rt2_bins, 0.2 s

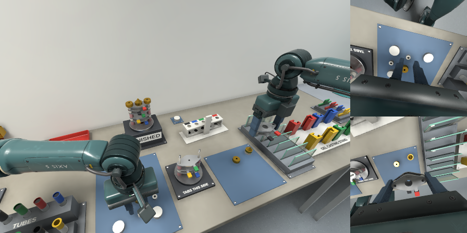R 510 -286 158, 0 0 -100, 35 -94 0, 82. L 321 96 54, 1 0 -100, -35 94 0, 26. Base. Head 0 37. Camera 116 -1 505, 80 0 -60, -1 -100 0

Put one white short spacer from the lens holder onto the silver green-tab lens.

0 128 128 128 128 128 128 83 128 128 116 128 128 128 195 128 128 128 128 128
